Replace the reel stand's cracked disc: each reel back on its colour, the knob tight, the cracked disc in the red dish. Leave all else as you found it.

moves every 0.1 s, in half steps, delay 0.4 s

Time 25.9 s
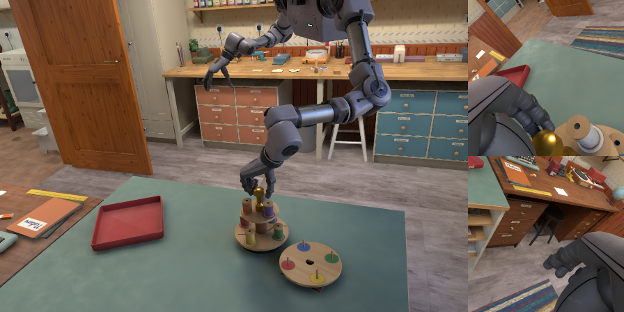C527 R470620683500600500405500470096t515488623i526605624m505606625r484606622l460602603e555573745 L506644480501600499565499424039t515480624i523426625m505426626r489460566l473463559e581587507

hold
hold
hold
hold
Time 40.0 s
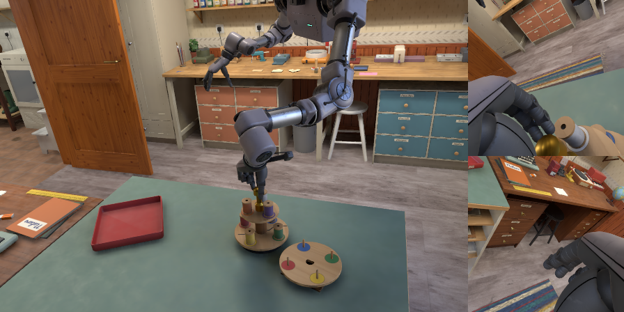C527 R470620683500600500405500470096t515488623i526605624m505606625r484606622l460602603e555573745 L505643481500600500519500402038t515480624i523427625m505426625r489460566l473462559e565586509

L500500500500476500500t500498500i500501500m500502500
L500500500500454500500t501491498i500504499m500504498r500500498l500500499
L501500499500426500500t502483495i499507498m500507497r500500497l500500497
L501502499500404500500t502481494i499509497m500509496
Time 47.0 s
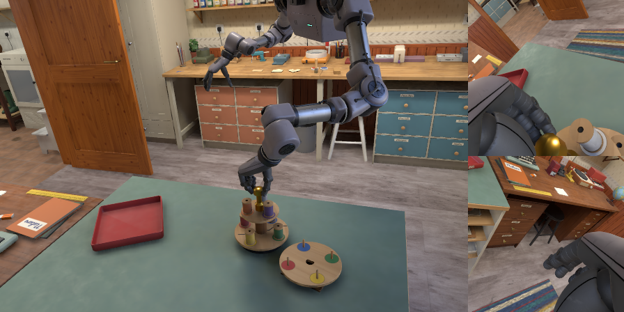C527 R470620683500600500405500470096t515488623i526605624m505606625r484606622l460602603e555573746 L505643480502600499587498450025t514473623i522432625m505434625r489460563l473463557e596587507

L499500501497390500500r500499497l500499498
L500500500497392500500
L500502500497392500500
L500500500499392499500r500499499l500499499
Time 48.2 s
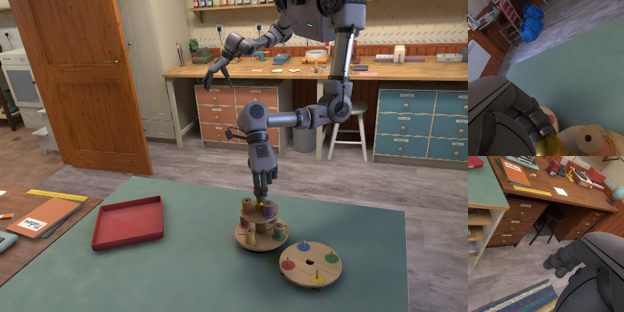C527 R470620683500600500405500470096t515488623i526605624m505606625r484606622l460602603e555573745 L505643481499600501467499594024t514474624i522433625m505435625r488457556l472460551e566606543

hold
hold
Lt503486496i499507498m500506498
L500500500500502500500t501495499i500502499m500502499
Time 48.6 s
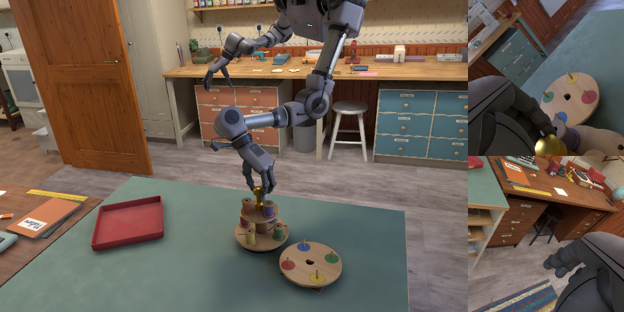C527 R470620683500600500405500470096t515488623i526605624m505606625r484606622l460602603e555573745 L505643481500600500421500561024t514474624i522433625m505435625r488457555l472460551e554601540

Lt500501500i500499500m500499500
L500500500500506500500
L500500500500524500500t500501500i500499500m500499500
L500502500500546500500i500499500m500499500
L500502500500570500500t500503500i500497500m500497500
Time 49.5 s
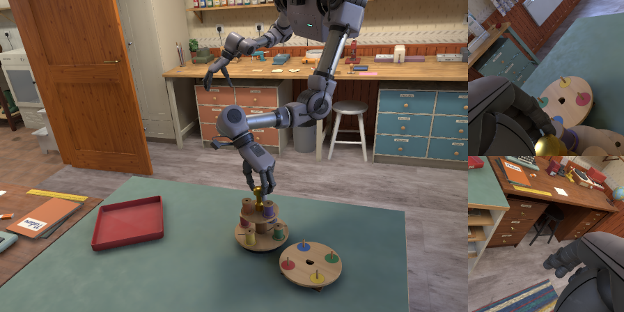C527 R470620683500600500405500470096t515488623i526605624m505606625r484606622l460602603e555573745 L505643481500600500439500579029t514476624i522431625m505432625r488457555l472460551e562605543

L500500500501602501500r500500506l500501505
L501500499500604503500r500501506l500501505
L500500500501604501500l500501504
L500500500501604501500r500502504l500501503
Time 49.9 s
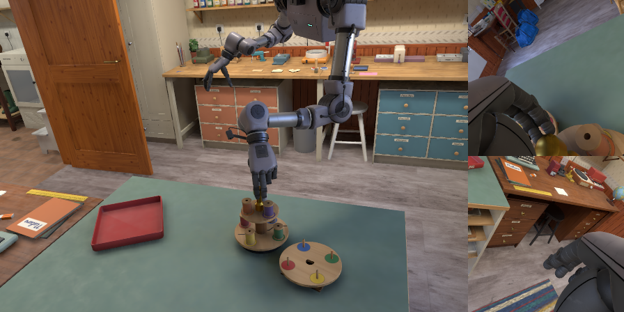C527 R470620683500600500405500470096t515488623i526605624m505606625r484606622l460602603e555573746 L505643481501600500502500600036t514479624i523427625m505428625r488457556l472460551e577608543

L500500500503602503500
L501498499504602501500
L500498497503602500500
L499498499503604500500
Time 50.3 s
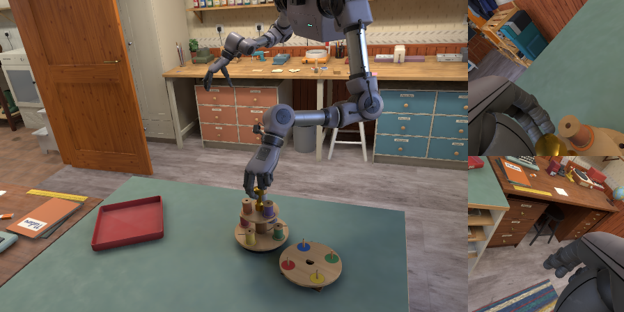C527 R470620683500600500405500470096t515488623i526605624m505606625r484606622l460602603e555573746 L505643481502600499578499563038t515480624i523427625m505427625r489459564l473462558e601600525

L500498500504602501500
L499498499504604501500
L499498499503604500500
L499498501504604498500
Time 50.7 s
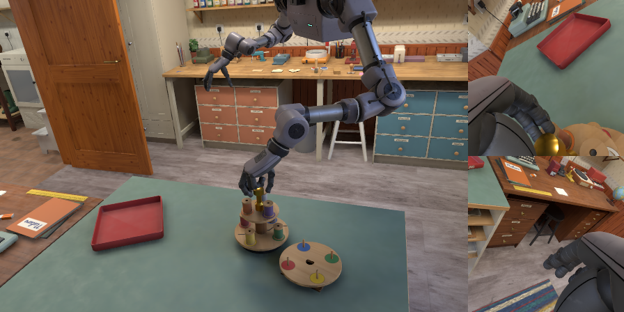C527 R470620683500600500405500470096t515488623i526605624m505606625r484606622l460602603e555573745 L506643481501600498600499490038t515480624i523427625m505427625r489460566l473462559e601588509

L499498501503598497500
L499496501501576499500
L499496504503548497500
L503498503501524496500
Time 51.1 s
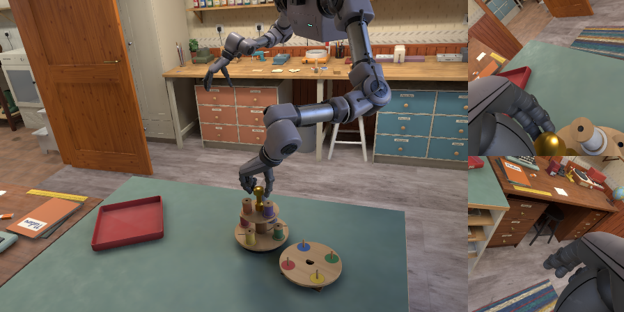C527 R470620683500600500405500470096t515488623i526605624m505606625r484606622l460602603e555573745 L506644480500600499564499423038t515480624i523427625m505427625r489460566l473462559e580587507

hold
hold
L500500500
Lt500499500i500502500m500501500
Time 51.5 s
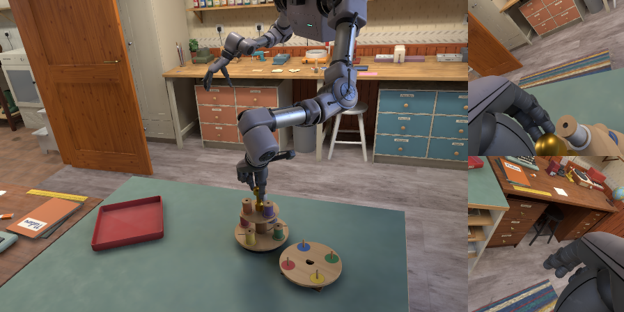C527 R470620683500600500405500470096t515488623i526605624m505606625r484606622l460602603e555573745 L505643481499600500522500402038t515480624i523427625m505427625r489460566l473462559e566586509

L500500500500498500500t500496500i500505500m500504500
Lt500492500
L500500500500496500500t500497500i500505500m500504500
Lt500497500i500505500m500504500
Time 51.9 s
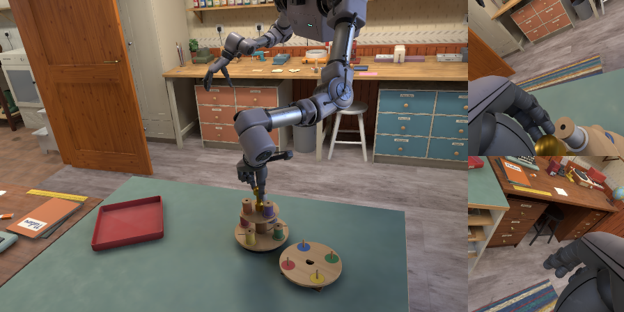C527 R470620683500600500405500470096t515488623i526605624m505606625r484606622l460602603e555573745 L505643481501600500518500402038t515480624i523427625m505427625r489460566l473462559e565586509

L500500500500496500500t500503500i500501500m500504500
L500500500500494500500t501497500i500502500m500501500
L500500500500476500500t501489498i500505499m500503499r500500498l500500498
L500500500500452500500t502483496i499508497m500506497r500500497
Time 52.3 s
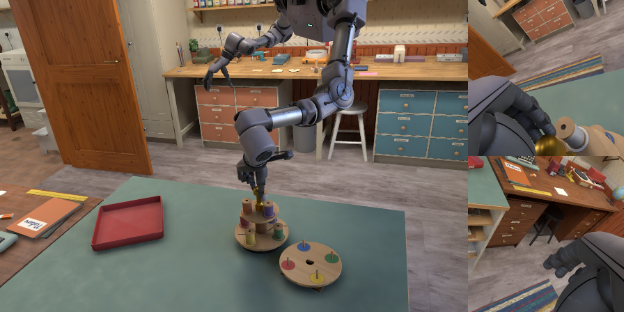C527 R470620683500600500405500470096t515488623i526605624m505606625r484606622l460602603e555573745 L505643481501600500520500402029t515475624i522432625m505431625r489460566l473462559e565586509

L501500499499426501500t501487497i499507498m500504498l500500497
L501500499499406501500t502487497i499508498m500505498r500500497
L501500499499396501500t502485496i499509498m500506498r500500497l500500498
L500500500500390503500t503483495i499511497m500507497l500500498
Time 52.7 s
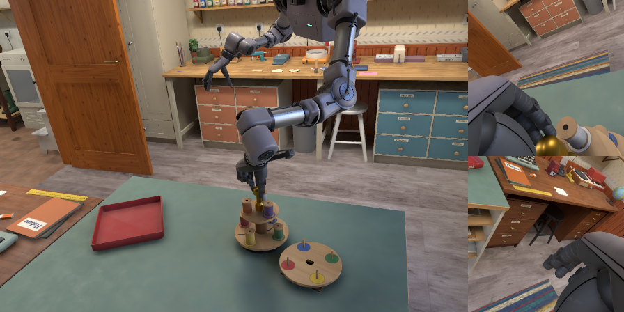C527 R470620683500600500405500470096t515488623i526605624m505606625r484606622l460602603e555573745 L505643481501600500534499406026t515474624i522433626m505433625r489460565l473462558e572587508

L500500500500394503500r500500497l500500498
L500500500499394501500l500499498
L500500500499394501500m500507498r500499497l500499498
L500500500499392501500
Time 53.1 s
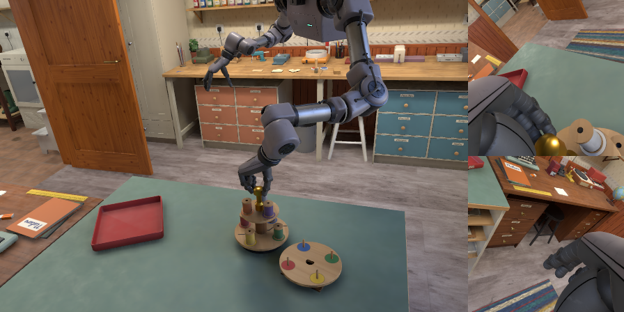C527 R470620683500600500405500470096t515488623i526605624m505606625r484606622l460602603e555573746 L505643481502600499582498442025t514473624i522433625m505433624r489460562l473462556e591587506

L500500500497394500500r500499498l500499498
L500500500497392500500
L500500500497392500500
L499500499497390497500r500498499l500499499
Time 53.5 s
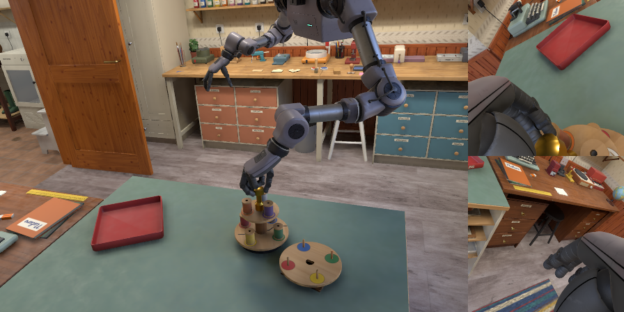C527 R470620683500600500405500470096t515488623i526605624m505606625r484606622l460602603e555573745 L506643481501600501596499528025t515473624i522433625m505434624r488459558l473461553e604596519

L499500499497390497500
L500500500497392497500
L500500500500390497500
L500500500500394497500
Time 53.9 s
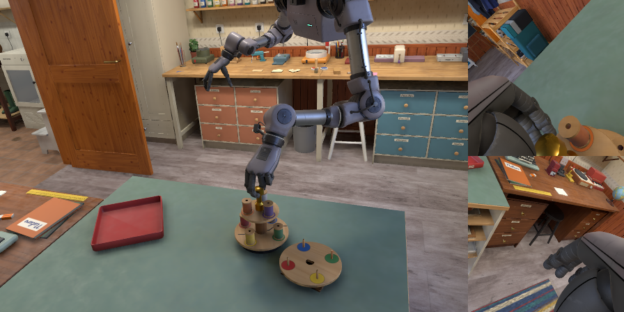C527 R470620683500600500405500470096t515488623i526605624m505606625r484606622l460602603e555573745 L506643481499600501555499583025t515473624i522433625m505434624r488459557l472461551e594605533

L500500500498394496500
L500500500498400496500
L500498500500438497500
L501498501500478497500
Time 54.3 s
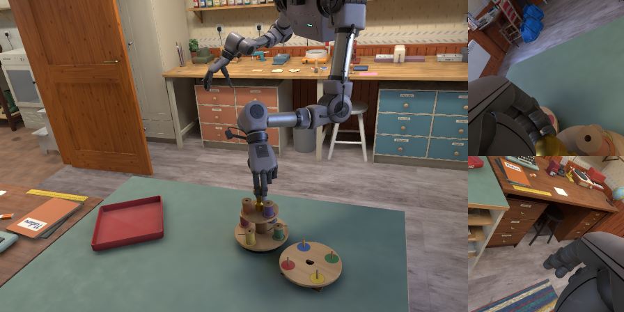C527 R470620683500600500405500470096t515488623i526605624m505606625r484606622l460602603e555573745 L505643481499600501467499594025t515474624i522433625m505434624r488457556l472460551e566606543

hold
L500500500t502485496i499509498m500505498
Lt502487497i499508498m500504499
Lt501492498i500505499m500502499
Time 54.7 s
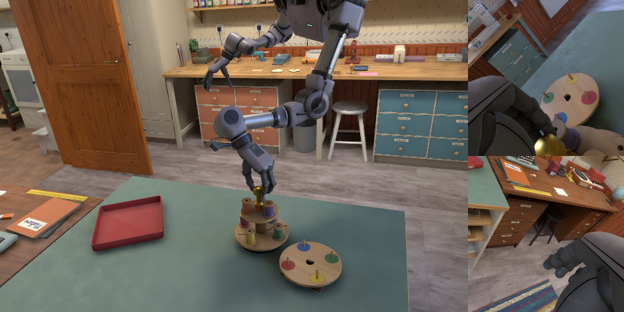C527 R470620683500600500405500470096t515488623i526605624m505606625r484606622l460602603e555573745 L505643481500600500421500562025t514473624i522433625m505434625r488457556l472460551e554601540

L500500500500502500500t501497500i500502500m500501500
Lt500501500i500500499m500500499
L500500500500502500500i500499500m500499500
L500500500500506500500
L500500500500524500500t500501500i500499500m500499500
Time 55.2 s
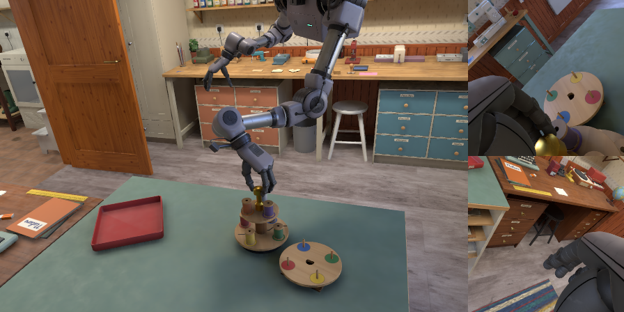C527 R470620683500600500405500470096t515488623i526605624m505606625r484606622l460602603e555573745 L505643481501600500421501561025t515474624i522433625m505434625r488457556l472460551e553600540

L500500500500546500500t500503500i500497500m500497500
L503502500500572500500t500504500i500497500m500496500
L501502501501592501500i500497500
L503500500501600501500t500501500i500498500m500497500r500502504l500502504
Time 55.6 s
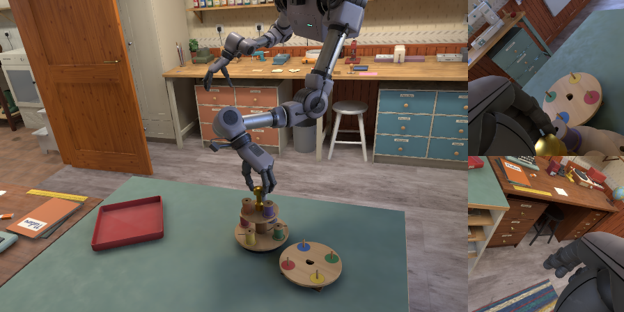C527 R470620683500600500405500470096t515488623i526605624m505606625r484606622l460602603e555573745 L505643481500600500424500565029t515476624i522431626m505432625r488457556l472460551e556602541

L501500499500602500500r500501505l500501504
L499500499500602500500i500499500r500501505l500501505
L500500500501602501500t500501500r500501506l500501505
L500498500501602501500
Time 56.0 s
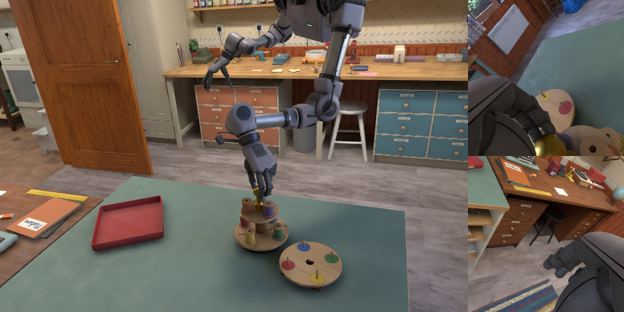C527 R470620683500600500405500470096t515488623i526605624m505606625r484606622l460602603e555573745 L505643481501600501473500596036t515479624i523428625m505428625r488457556l472460551e572607543

L500498500501602501500r500501504l500501503
L500500500503604503500
L501500499503604503500
L501498499503602503500
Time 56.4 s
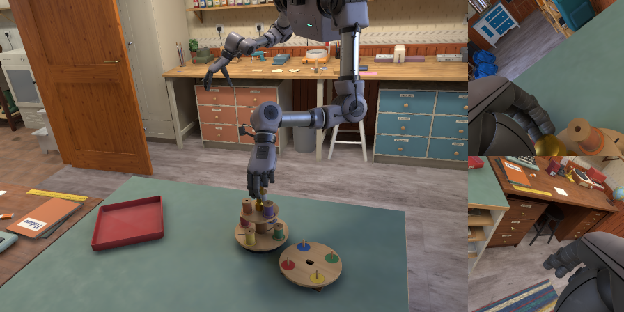C527 R470620683500600500405500470096t515488623i526605624m505606625r484606622l460602603e555573746 L506643481502600500548499588037t515479624i523427625m505427625r489459563l473462557e593606534

L499500499503602500500
L499498499503600500500
L499498499504604501500
L500498497504602501500
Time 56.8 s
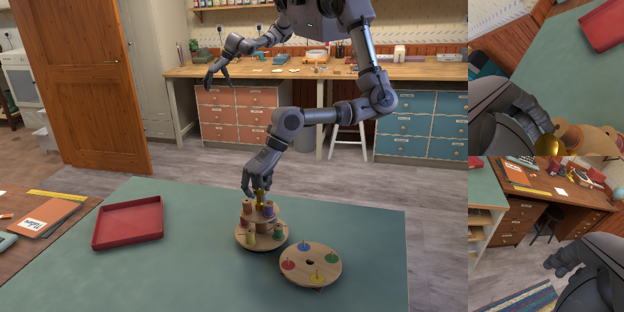C527 R470620683500600500405500470096t515488623i526605624m505606625r484606622l460602603e555573745 L506643481501600499596499528038t515480624i523427625m505427625r489460566l473462559e604593515

L499496499503602500500
L499496501503604500500
L499498501501598499500
L499498501503574497500
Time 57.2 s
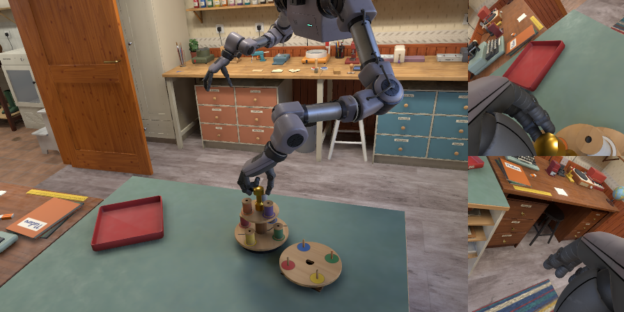C527 R470620683500600500405500470096t515488623i526605624m505606625r484606622l460602603e555573745 L506643481501600499592499461038t515480624i523427625m505427625r489460566l473462559e598587507

L499496504503550497500
L500496503501524499500
hold
hold
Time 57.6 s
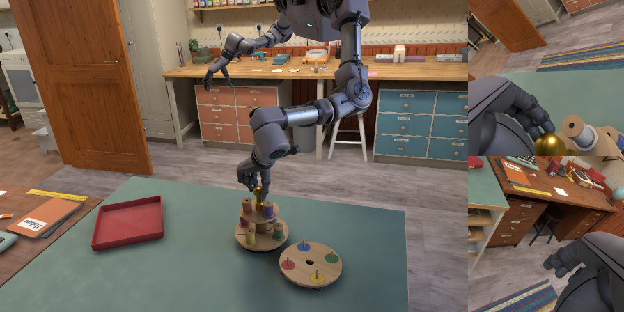C527 R470620683500600500405500470096t515488623i526605624m505606625r484606622l460602603e555573745 L505643480499600499534499406038t515480624i523427625m505427625r489460566l473462559e569586508

hold
Lt500499501i500502500m500501501
Lt500496501i500505500m500504501
L500500500500498500500t500495500
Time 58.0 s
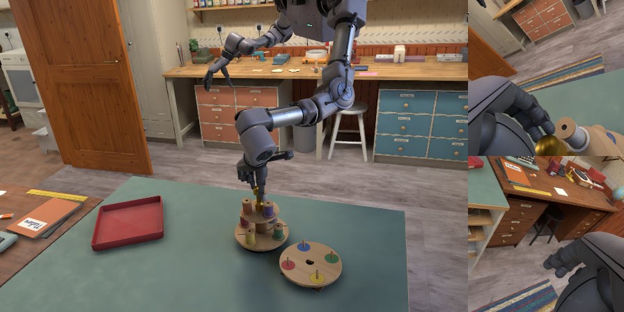C527 R470620683500600500405500470096t515488623i526605624m505606625r484606622l460602603e555573745 L505643481500600500519500402038t515480624i523427625m505427625r489460566l473462559e565586509

L500500500500496500500t500494500i500505500m500506500
L500500500500496500500t500494500i500505500m500506500
L500500500500492500500t501499500i500501500m500501500
L500500500500476500500t501492498i500504499m500503498r500500499l500500499
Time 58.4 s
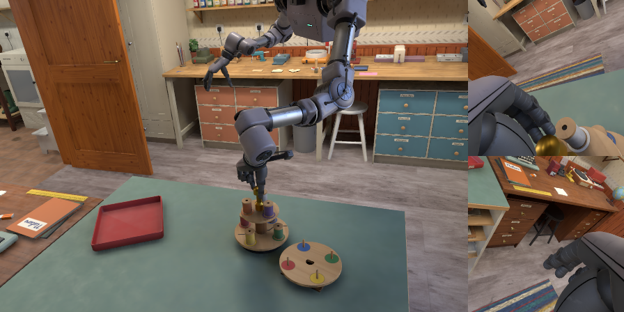C527 R470620683500600500405500470096t515488623i526605624m505606625r484606622l460602603e555573745 L505643481500600500519500402033t515478625i523430625m505429626r489460566l473462559e565586509

L500500500500454500500t502484495i499507498m500506497r500500497l500500497
L501502499500426500500t502480494i499509497m500508496
L501502499500404500500i499509497r500500497
L501500501500394500500t503480494i499512497m500509497r500500497l500500498
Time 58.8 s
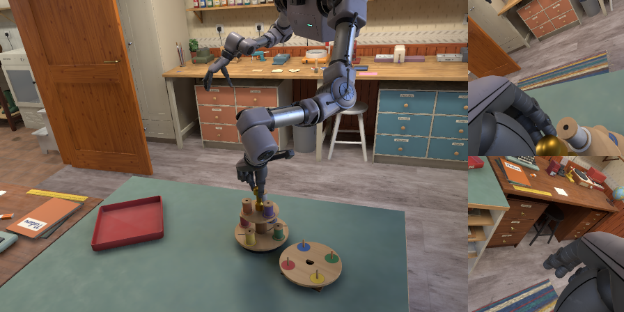C527 R470620683500600500405500470096t515488623i526605624m505606625r484606622l460602603e555573745 L505643481500600500529500404027t515475625i522433626m505433625r489460566l473462559e569586508

L501500501499394501500l500500498
L501500501499392501500r500500497l500500498
L501500501500390503500r500499497l500499498
L499500501499394501500
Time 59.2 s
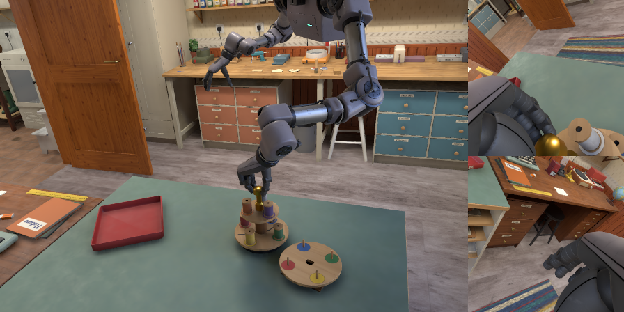C527 R470620683500600500405500470096t515488623i526605624m505606625r484606622l460602603e555573746 L505643481501600500575499434024t514473624i522433625m505434624r489460562l473462556e585587506

L499500501499392501500r500499498l500499498
L499500501497394500500
L500500500497392500500r500499498l500499498
L500500500499394499500
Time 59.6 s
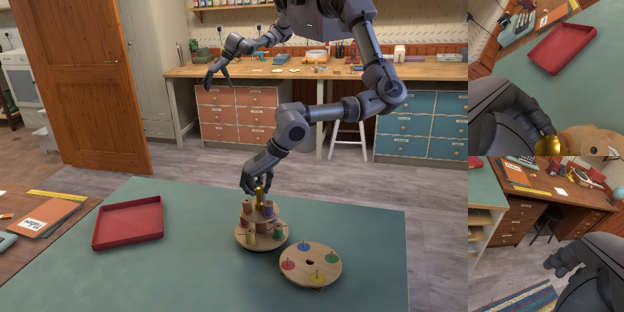C527 R470620683500600500405500470096t515488623i526605624m505606625r484606622l460602603e555573745 L505643481501600501598499519024t514473624i522433625m505435625r488459558l473462554e604592515

L499500501499394499500
L499502501499392499500
L499500501499390499500
L499500501500390497500
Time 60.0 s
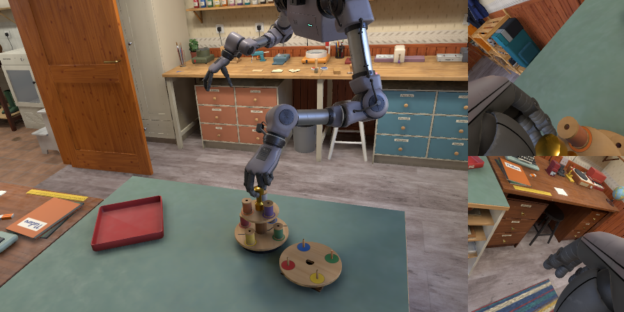C527 R470620683500600500405500470096t515488623i526605624m505606625r484606622l460602603e555573745 L506643481500600501555499584024t514473624i522433625m505435625r488458556l472461551e594605533

L497500500500390497500
L497500500500394497500
L499500501500402497500
L500496503500436497500
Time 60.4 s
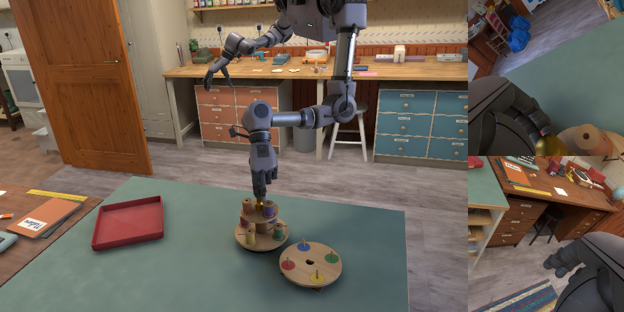C527 R470620683500600500405500470096t515488623i526605624m505606625r484606622l460602603e555573745 L505643481499600501477499597024t514473624i522433625m505435625r488458556l472461551e572607543

L501494501500476497500
L501496501
L499498499501500499500
L499498499m500507498r500499500l500499500
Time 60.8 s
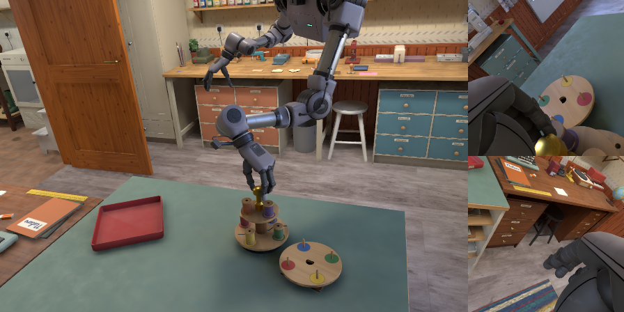C527 R470620683500600500405500470096t515488623i526605624m505606625r484606622l460602603e555573745 L505642481499600499422500562024t514473624i522433626m505435625r488458556l472461551e555601541

hold
hold
L500490500500508500500
L500478500500516500500
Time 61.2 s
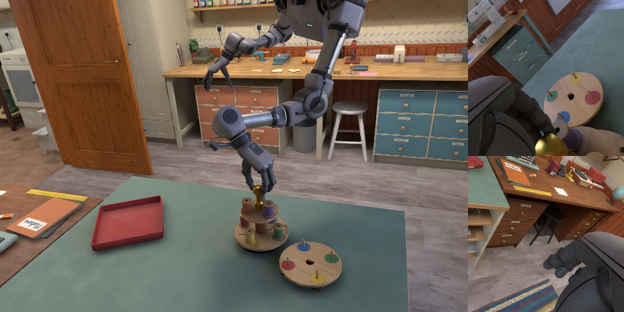C527 R470620683500600500405500470096t515488623i526605624m505606625r484606622l460602603e555573745 L505642481500600500421500561024t514473624i522433626m505435625r488457556l472460551e554601540

L500456497500520500500
L500442494500522500500
L500456494499526499500
L501476496499534499500
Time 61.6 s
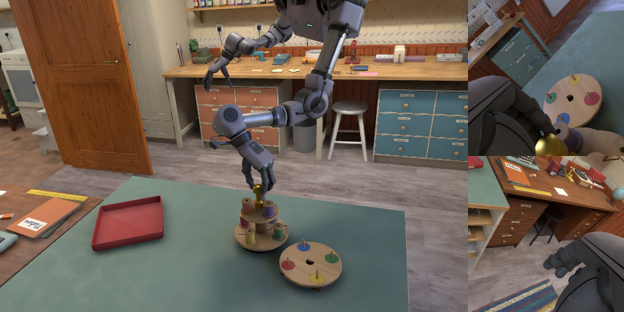C527 R470620683500600500405500470096t515488623i526605624m505606625r484606622l460602603e555573745 L505640481500600500424500565024t514473624i522433626m505435625r488457556l472460551e555601540

L501488499499536499500
L501488496499536499500
L500486494497536500500
L500488494497536500500
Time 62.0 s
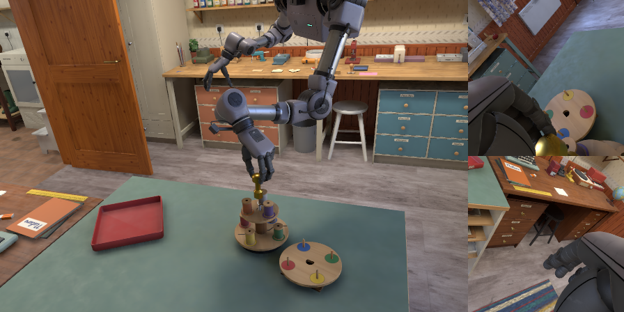C527 R470620683500600500405500470096t515488623i526605624m505606625r484606622l460602603e555573745 L505631480500600499437501578024t514473624i522433626m505435625r488457556l472460551e557602540

L504490496499536499500
L506490497499536499500
L507496501497536500500
L512500505499536501500
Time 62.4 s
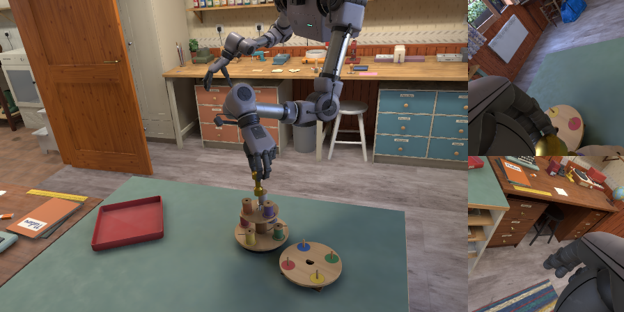C527 R470620683500600500405500470096t515488623i526605624m505606625r484606622l460602603e555573745 L505628479501600498461502592024t514473624i522433626m505435625r488457556l472460551e563604540

L529514516503528500500
L546530526506518500500
L561548537508510500500
L568560541508504500500
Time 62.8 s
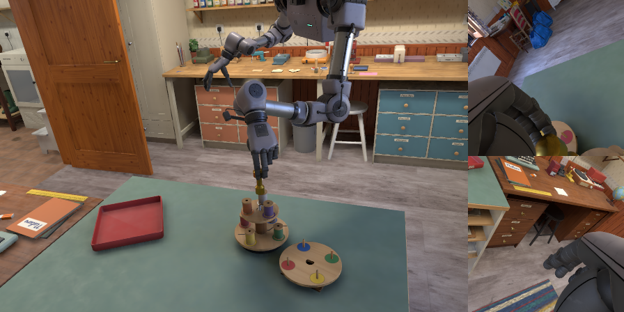C527 R470620683500600500405500470096t515488623i526605624m505606625r484606622l460602603e555573745 L507627479501600496488504599024t514473624i522433626m505435625r488457556l472460551e572606539

L575568536506498500500
L578570528503492500500
L579572518500486500500
L575574509499482501500
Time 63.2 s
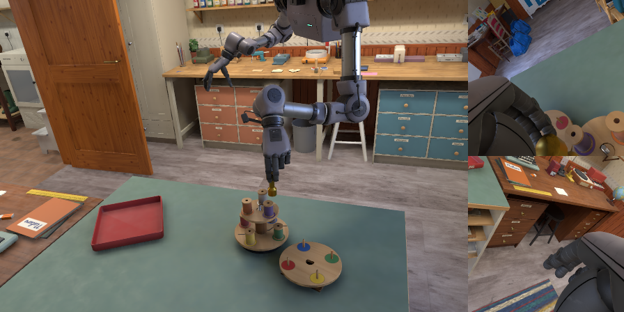C527 R470620683500600500405500470096t515488623i526605624m505606625r484606622l460602603e555573745 L520637486501600501501499600024t514473624i522433626m505435625r488457556l472460551e593608542

L575578504497482500500
L568574503497484500500
L544570502
L518560501
